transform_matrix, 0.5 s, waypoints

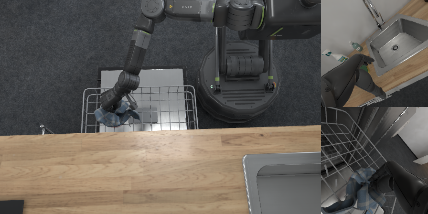R 330 -747 591, -1 0 -100, 35 -94 0, 0, tips 15 38 124, 22 50 126, 2 50 126, -12 56 120, -28 48 110. L 555 136 1106, 0 0 -100, -100 0 0, 96, tips 15 12 123, 21 -106 124, 4 -106 125, -13 -107 122, -28 -104 102. Camera 776 -564 1812, -34 3 -94, 4 100 2
right matrix: 0.938 0.346 -0.006 0.330 0.346 -0.938 -0.002 -0.747 -0.006 0.000 -1.000 0.591; gripper: 0.000; thumb: 0.015 0.038 0.124; index: 0.022 0.050 0.126; middle: 0.002 0.050 0.126; ring: -0.012 0.056 0.120; little: -0.028 0.048 0.110
left matrix: 0.000 -1.000 0.000 0.555 -1.000 0.000 0.000 0.136 0.000 0.000 -1.000 1.106; gripper: 0.096; thumb: 0.015 0.012 0.123; index: 0.021 -0.106 0.124; middle: 0.004 -0.106 0.125; ring: -0.013 -0.107 0.122; little: -0.028 -0.104 0.102

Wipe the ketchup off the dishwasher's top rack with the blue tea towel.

right matrix: 0.939 0.345 -0.004 0.330 0.345 -0.939 -0.002 -0.747 -0.005 0.001 -1.000 0.555; thumb: 0.020 0.073 0.106; index: 0.018 0.028 0.115; middle: 0.005 0.040 0.120
left matrix: 0.001 -1.000 -0.001 0.555 -1.000 -0.001 -0.001 0.136 0.001 0.001 -1.000 1.106
